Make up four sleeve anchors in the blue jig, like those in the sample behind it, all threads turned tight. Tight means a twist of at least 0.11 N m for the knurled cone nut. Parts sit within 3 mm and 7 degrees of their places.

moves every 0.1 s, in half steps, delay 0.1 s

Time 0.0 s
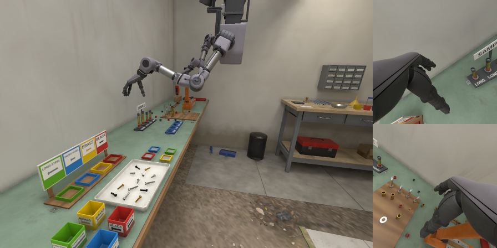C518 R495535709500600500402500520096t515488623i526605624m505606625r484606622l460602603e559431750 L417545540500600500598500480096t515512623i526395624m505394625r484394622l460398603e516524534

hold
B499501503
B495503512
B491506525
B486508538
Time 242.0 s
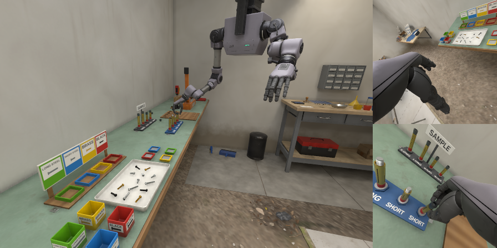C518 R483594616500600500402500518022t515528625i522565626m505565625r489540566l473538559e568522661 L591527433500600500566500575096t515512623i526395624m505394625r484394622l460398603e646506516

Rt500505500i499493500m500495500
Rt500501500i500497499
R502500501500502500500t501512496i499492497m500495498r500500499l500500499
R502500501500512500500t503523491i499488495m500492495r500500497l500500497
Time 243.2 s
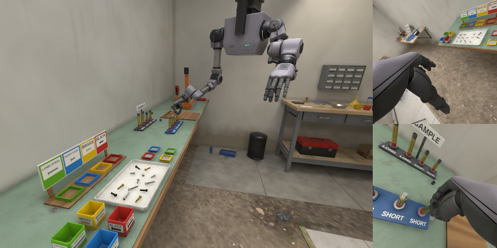C518 R483594616500600500408500540010t513534624i522559625m505559624r488541559l473539553e567524656 L591527433500600500566500575096t515512623i526395624m505394625r484394622l460398603e646506516

R500498500498520499500r500501498l500501498
R500498500498534499500
R500500500500526500500
hold
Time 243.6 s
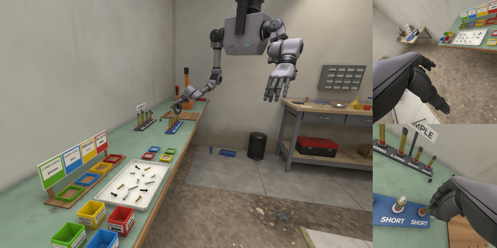C518 R483594616500600499416500554010t512534624i522559625m505559625r488542556l472540551e566524653 L591527433500600500566500575096t515512623i526395624m505394625r484394622l460398603e646506516

Rt508524490i499487495m500490495r500501499l500501500
hold
Rt506518494i499490497m500492497
Rt502506498i500497499m500497499l500499500
Rt500499500i500500499m500501500r500499501
Ri500501500
hold
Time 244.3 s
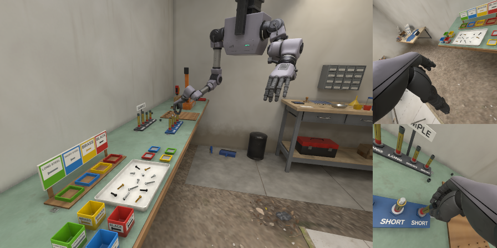C518 R483594616500600500416500555012t512533624i522560625m505560625r488543556l472540551e566524652 L591527433500600500566500575096t515512623i526395624m505394625r484394622l460398603e646506516

Rt501500500i500501500m500501500
Rt501499500i500501500m500502500
hold
hold
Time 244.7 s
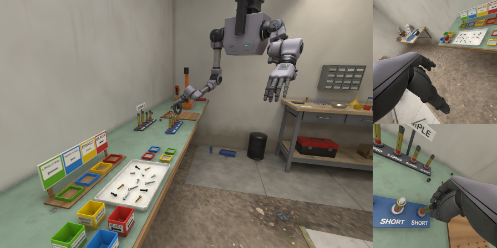C518 R483594616500600500417500555015t512531624i522562626m505562625r488542556l472539551e566524652 L591527433500600500566500575096t515512623i526395624m505394625r484394622l460398603e646506516

Rm500499500
hold
Rt500499500i500501500m500501500
R500498500t500495500i501505500m500505500r500499503l500499503
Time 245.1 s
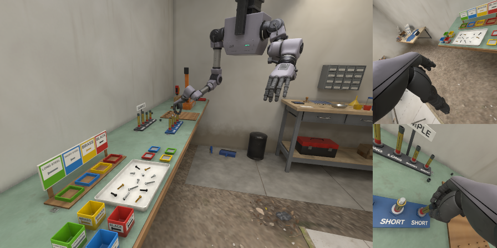C518 R483594616500600500417500555016t513531624i522563626m505562625r488542556l472539551e566524652 L591527433500600500566500575096t515512623i526395624m505394625r484394622l460398603e646506516

Rt501491500i501509500m500509500r500499505l500499504
R500496500t502492500m500508500r500499505l500498505
R500494500r500499506l500499505
R500484500
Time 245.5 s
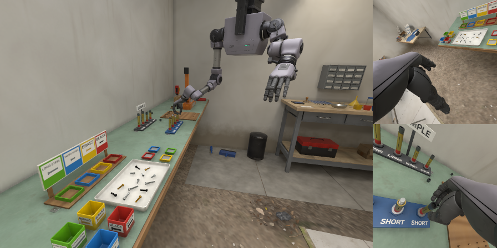C518 R483593616500600500417500555032t514523624i523570626m505570625r489541561l473538555e566524652 L591527433500600500566500575096t515512623i526395624m505394625r484394622l460398603e646506516

R501472503500498500500r500500503l500500503
R495462515500486500500
R488468536500472500500r500500501
R480510563500458500500
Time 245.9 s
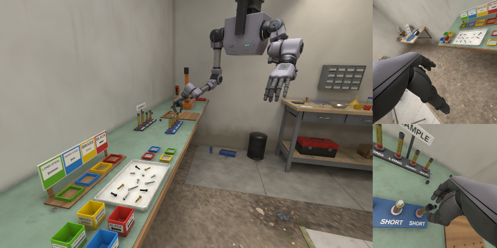C518 R483588617500600500414500552035t515522624i523572626m505572625r489540565l473537559e567524655 L591527433500600500566500575096t515512623i526395624m505394625r484394622l460398603e646506516

R478560577500450500500
R480580569500450500500
R485576550500458500500
R492560529500470500500
